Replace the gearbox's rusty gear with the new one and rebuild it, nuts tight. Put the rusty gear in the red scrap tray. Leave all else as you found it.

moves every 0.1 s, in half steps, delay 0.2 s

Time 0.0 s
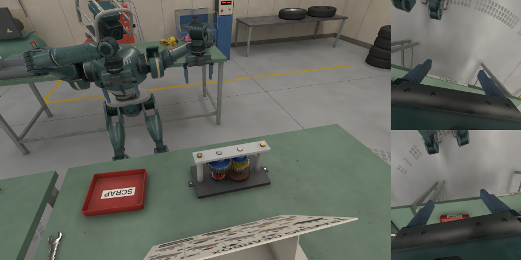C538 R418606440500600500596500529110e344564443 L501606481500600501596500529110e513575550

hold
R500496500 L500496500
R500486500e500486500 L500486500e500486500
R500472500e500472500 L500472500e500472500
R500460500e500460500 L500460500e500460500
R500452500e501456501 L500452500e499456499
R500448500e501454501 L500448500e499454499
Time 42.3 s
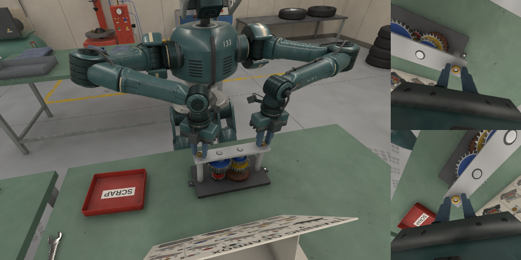C538 R499621370500600500579500438026e427547379 L557622381500600500599500515026e620560421

R500500500500610502500 L500500498498610500500
R500500502500610500500 L500500500498610500500e500498500
R500500500498610500500 L500500500498610500500
R500500500498608500500e505484503 L500500500498608500500
R500500500500610500500 L500500500498610500500
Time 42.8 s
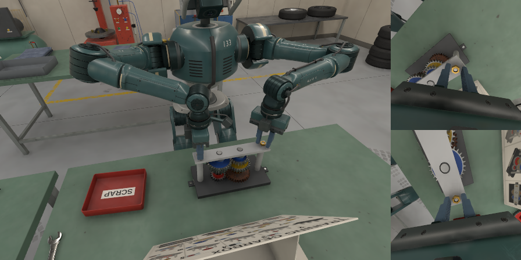C538 R499621370500600500500500400026e428545380 L557622381500600500573500432026e620561421

R500500500500610500500 L500500500498610500500e500498500
R500500500500610500500 L500500500498612500500
R500500500500612500500e509482504 L500500500498612500500
R500500500500610500500 L500500500500610500500
R500500500500610502500 L500500500500610500500e500498500
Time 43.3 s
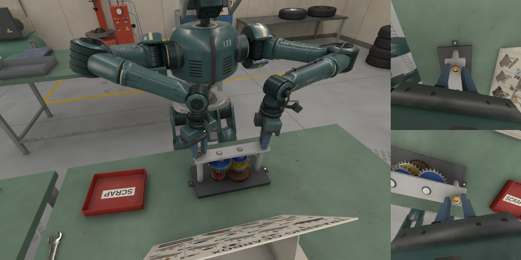C538 R499621370500600500411500454026e430540381 L557622381500600500472500404026e620562421

R500498500500610500500 L500500500498610500500
R500500500500612500500e509480504 L500500500498612500500
R500498500500610500500 L500500500498610500500
R500500500500612500500 L500500500498612500500
R500500500500608500500 L500500500498608500500
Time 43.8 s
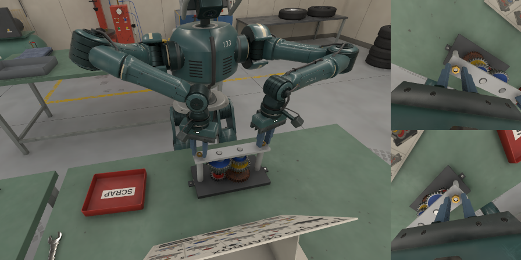C538 R499621370500600500409500541026e431537382 L557622381500600500408500462026e620562420

R500500500500590500500 L500498500498590502500e502496502
R500500500500568502500e513484505 L500500500500568502500
R500500500500538502500 L500500500500538500500
R500500500500514500500
hold
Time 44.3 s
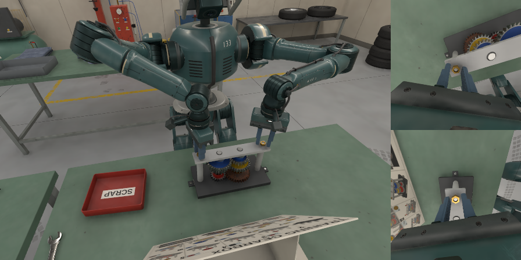C538 R499621370500600500465500594026e434532383 L557622381500600500408500539026e620562421

R500500500
R500500500500500500483 L502500500500500500483
hold
R500500500 L500500500
hold
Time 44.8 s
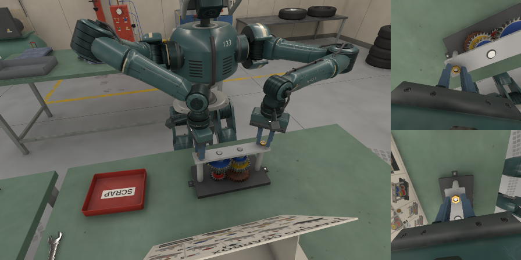C538 R499621370500600500468500595018e434532383 L557622381500600500409500541017e620562421

R500500500500496500500 L500500500500496500500
R500500500500474500500 L500500500500476500500
R500500500500448500500 L500500500500450500500
R500500500500420500500 L500500500502422500500
R500500500500400500500 L500500500502402500500
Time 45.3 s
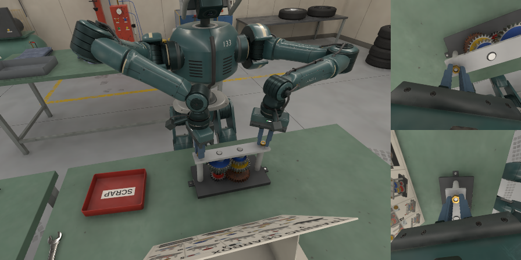C538 R499621370500600500456500590016e434532383 L557622381500600500405500530016e620562421

R500500500502388500500e491516494 L500500500502392500500
R502500500502386500500 L500500500502390500500
R502500500500386500500 L500500500502390500500e500496500
R502500500500388498500 L500500500502390500500
R502500500500386498500 L500500500502388500500
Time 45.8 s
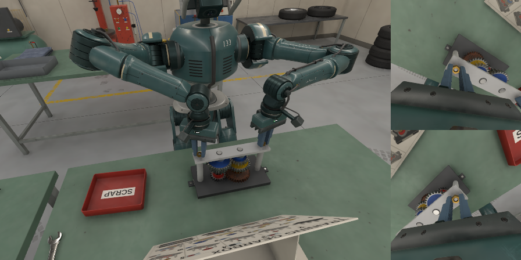C538 R499621370500600500400500509016e431538381 L557622381500600500423500436016e620562421

R502500500500386500500 L500500500502388500500e500496500
R502500500500386500500 L500500500502390500500
R502500500502386498500 L500500500502392500500
R502500500502384498500e496512499 L500500500502390500500e498496500
R502500500500388500500 L500500500502392500500
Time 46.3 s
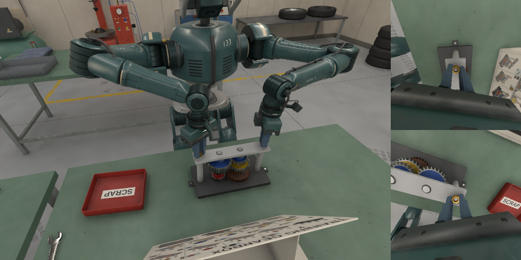C538 R499621370500600500442500419016e429543380 L557622381500600499513499401016e620562421

R502500500500386500500 L500500500502390500500
R502500500502386498500 L500500500503390503500e498494500
R502500500502388498500 L500500500502390502500
R502500500502388498500e498508498 L500500498502390500500
R502500502500386500500 L500500498502390500500
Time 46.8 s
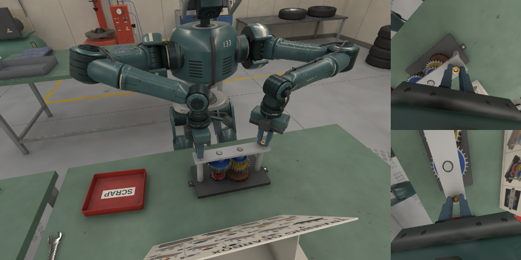C538 R499621369500600500539500408016e428546379 L557622381500600500590500456016e620560421

R502500502500386500500 L500500498502390500500
R502500502502386500500 L500500498502388500500
R502500502502386500500e496508499 L500500498502390500500
R502500502502386500500 L500500498500390500500e498494500
R502500502502390500500 L500500498500390500500
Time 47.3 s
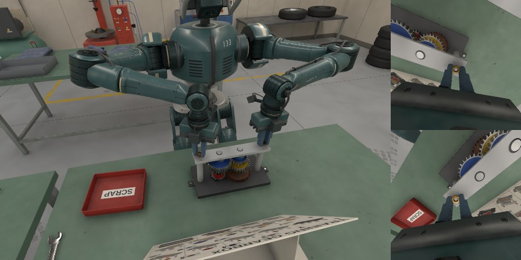C538 R499621369500600499597500476016e427548379 L557622381500600501590499543016e620561420

R502500502502408500500 L500500498500390500500
R502500500502430500500 L500500498502394500500e500494500
R502494500502460500500 L500500500502410500500
R500490502 L500500500500430500500
R500492502 L500494500500462500500
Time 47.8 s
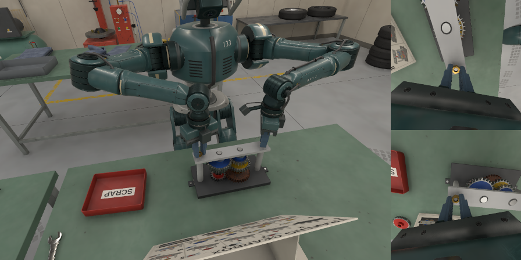C538 R499621370500600500584500554016e427550379 L557622381500600501516499599016e620560421

R500496500 L502490500
L500490500500498500500
L500496500
hold
hold
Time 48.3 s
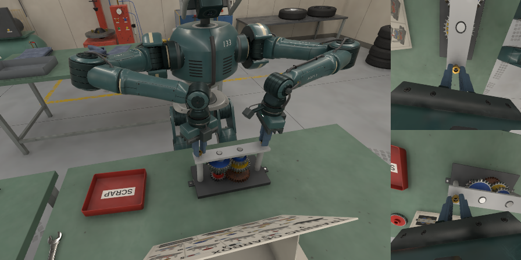C538 R499620370500600500583500556016e426550379 L557620381500600500491500600016e620559421

R500488500500502500500 L500488500500506500500
R498478500500510500500 L504476501500514500500
R484470488498534500500 L518470510500540500500
R468474477498558500500e472482516 L536476520500566500500
R452490467500576500500e461490520 L551492528498584500500
R441512460500588500500e457504519 L561512532498594500500
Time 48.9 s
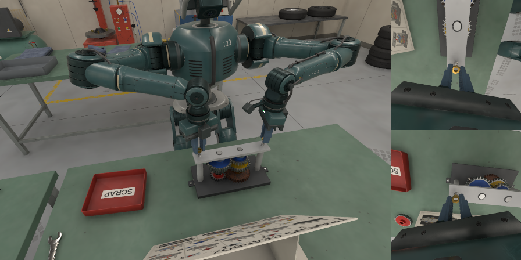C538 R497615368500600500591500542016e423547381 L559616383500600500512500599016e623557424

R443530461500590500500e464514515 L557530531498596500500
R450542464500590500500e473516510 L549542527500598500500
R459552471500590500500e480520506 L542552522500600498500
R464560476500590502500e485522503 L535558518498598498500
R471566481500590502500e494522499 L528564514498598500500
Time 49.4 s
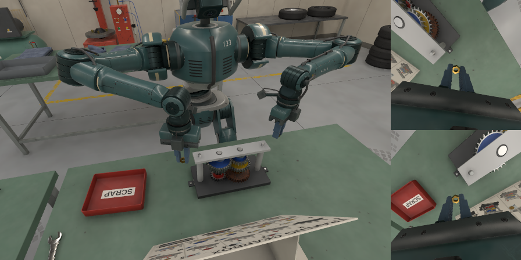C538 R485619359500600500596500472016e416549384 L572620390500600500577500564016e631561435

R479572485498590500500 L522570513498598500500
R484580488498592500500 L516578510498598500500e506524511
R487586493500590500500 L513580507498598500500e500520502
R493584494500586500500 L507582504498594500500
R497582497498580500500 L505582503498590500500
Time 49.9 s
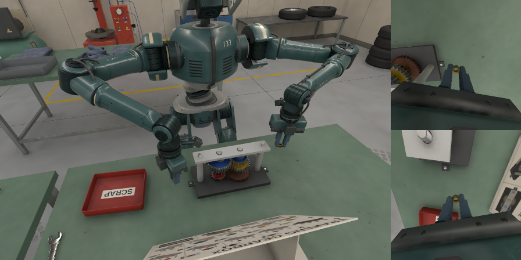C538 R478640354500600500537500407016e414558383 L579640394500600500596500472016e634569441

R498566500498560500500 L502570500500570500500
R498548500500538500500 L500550500500548500500
R500532500500518500500 L498534500498526500500
R500522500 L500524500
R500510500 L500514500500500500500
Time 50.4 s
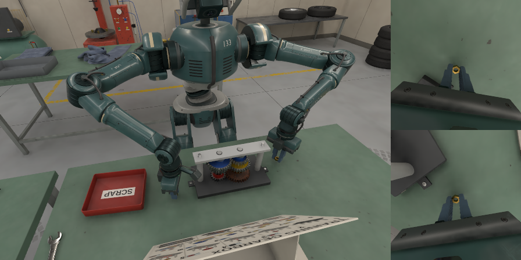C538 R477656354500600500485500401016e417565381 L580657394500600501563501422016e633574439

R500504500500500500500
hold
hold
R500506500500500500514
hold
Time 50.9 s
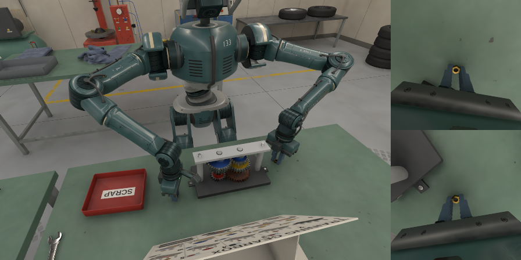C538 R477659354500600500483500402016e418566381 L580659394500600500560500420016e633576439

hold
R500502498
R500496498
R500486498
R500462500500498500500
R500436500500494500500
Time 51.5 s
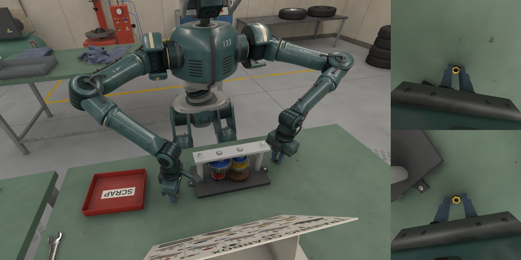C538 R477659354500600500482500402030e417566381 L580659394500600500560500420016e633576439

R500414498500490500500e485452511
R500404498500490500500
R506398501502488500500
R515396505502486500500
R530406511500484500540
